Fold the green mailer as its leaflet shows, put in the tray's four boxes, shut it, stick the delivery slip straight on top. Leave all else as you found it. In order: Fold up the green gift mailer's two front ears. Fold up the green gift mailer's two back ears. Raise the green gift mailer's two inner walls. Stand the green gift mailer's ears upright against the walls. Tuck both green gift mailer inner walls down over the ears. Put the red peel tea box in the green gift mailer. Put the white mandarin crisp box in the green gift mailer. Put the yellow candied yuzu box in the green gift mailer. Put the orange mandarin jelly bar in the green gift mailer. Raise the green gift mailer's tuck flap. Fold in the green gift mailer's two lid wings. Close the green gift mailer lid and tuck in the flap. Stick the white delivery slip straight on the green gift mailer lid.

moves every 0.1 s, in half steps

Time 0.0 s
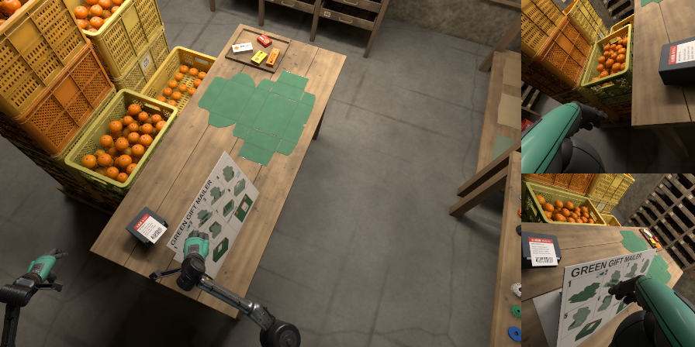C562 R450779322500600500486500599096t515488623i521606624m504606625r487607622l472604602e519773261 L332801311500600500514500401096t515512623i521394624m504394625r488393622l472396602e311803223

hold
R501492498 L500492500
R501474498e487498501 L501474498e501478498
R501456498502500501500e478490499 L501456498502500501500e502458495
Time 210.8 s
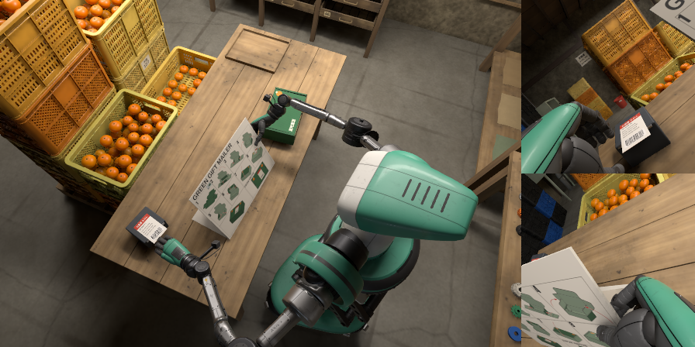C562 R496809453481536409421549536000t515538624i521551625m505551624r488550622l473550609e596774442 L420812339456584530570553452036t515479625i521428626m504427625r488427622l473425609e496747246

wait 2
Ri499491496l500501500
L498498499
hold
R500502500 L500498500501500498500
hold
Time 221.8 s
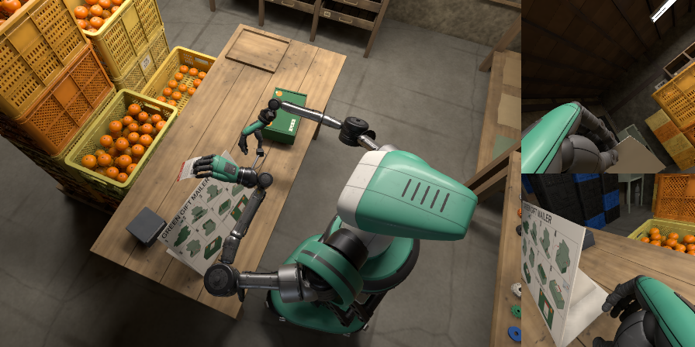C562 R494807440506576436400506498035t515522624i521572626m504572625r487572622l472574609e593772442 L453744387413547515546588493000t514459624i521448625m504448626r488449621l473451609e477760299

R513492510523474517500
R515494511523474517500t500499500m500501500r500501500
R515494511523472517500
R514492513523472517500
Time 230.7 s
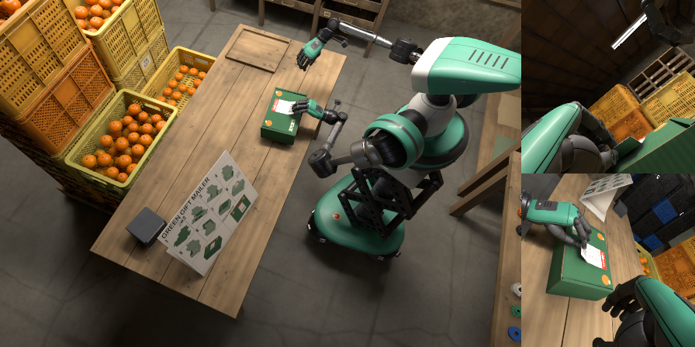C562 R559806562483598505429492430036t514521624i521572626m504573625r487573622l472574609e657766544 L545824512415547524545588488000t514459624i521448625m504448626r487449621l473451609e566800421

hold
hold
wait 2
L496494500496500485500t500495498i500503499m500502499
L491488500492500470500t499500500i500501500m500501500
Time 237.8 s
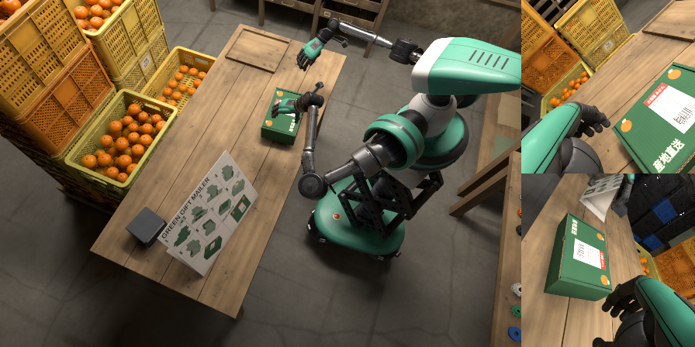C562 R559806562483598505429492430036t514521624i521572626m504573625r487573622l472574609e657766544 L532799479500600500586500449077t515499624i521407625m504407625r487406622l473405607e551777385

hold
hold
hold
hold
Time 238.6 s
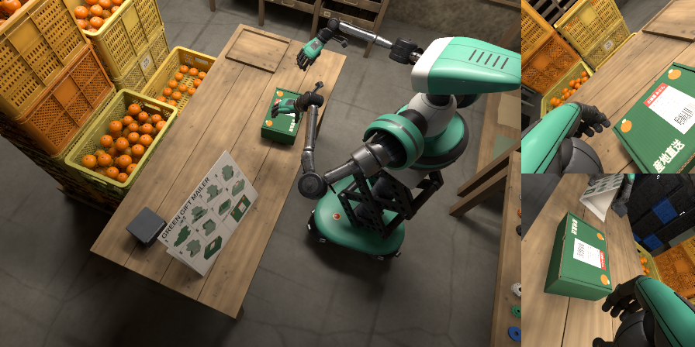C562 R559806562484598505429492430036t514521624i521572626m504573625r487573622l472574609e657766544 L532799479500600500586500450077t515499624i521407625m504407625r487406622l473405607e551777385

hold
hold
hold
hold
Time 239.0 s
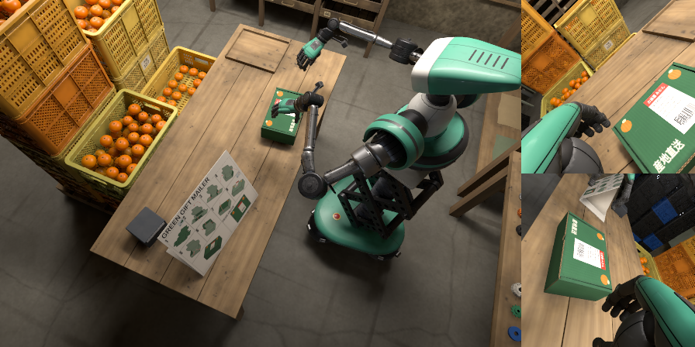C562 R559806562483598505429492430036t514521624i521572626m504573625r487573622l472574609e657766544 L532799479500600500586500450077t515499624i521407625m504407625r487406622l473405607e551777385

done
